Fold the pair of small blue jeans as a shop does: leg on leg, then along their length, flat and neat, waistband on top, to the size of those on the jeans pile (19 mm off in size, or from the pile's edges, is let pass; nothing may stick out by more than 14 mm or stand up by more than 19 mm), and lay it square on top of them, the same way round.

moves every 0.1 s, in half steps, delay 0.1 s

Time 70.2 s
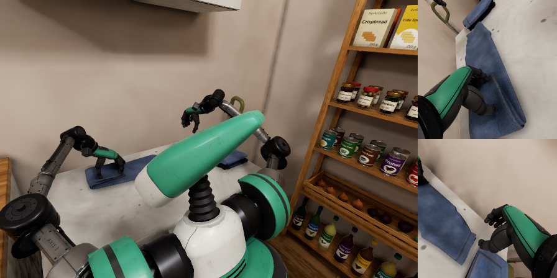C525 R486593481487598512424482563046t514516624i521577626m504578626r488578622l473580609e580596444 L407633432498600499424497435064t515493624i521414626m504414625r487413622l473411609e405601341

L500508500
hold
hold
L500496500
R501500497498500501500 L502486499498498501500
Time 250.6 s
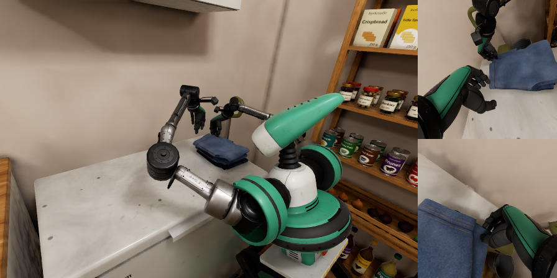C525 R520621526500599486436511576013t515531625i521559626m504559625r488558622l473561609e619593508 L497594481500600498474498403045t515483625i521423626m504423625r487423622l472421609e474583386

Rt500507499i500494500m500495500r500495500l500495500
Rt500503499i500494500m500495500r500495500l500495500
Ri500493499m500495500r500495500l500495500
Ri500492499m500494500r500495500l500495500
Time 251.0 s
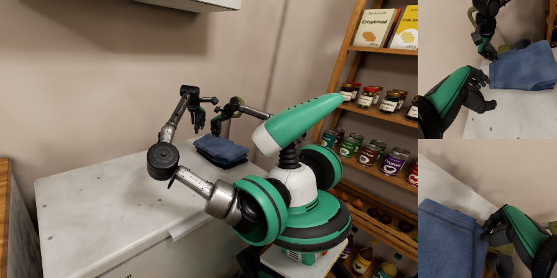C525 R520621526500599486436510576009t515531625i521554626m504554626r487552622l472555609e619593508 L497594481500600498474498403045t515483625i521423626m504423625r487423622l472421609e474583386

Rt500503499i500493498m500494499r500495500l500495500
Ri500498499m500493499l500496500
Rt501513497i499495498m500497498
Rt502521494i499492497m501496497
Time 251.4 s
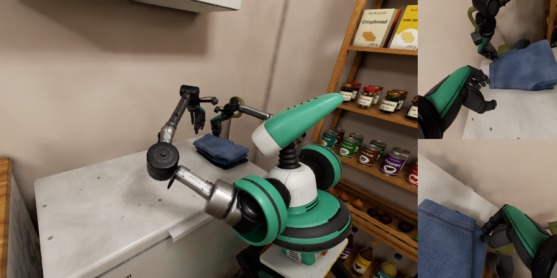C525 R520621527500599486436510576005t515529625i521549625m504550626r487547622l472549609e619593508 L496594481501600498474498403045t515483625i521423626m504423625r487423622l472421609e474583386

Rt503527491i499489495m501495496
Rm501494497
hold
hold
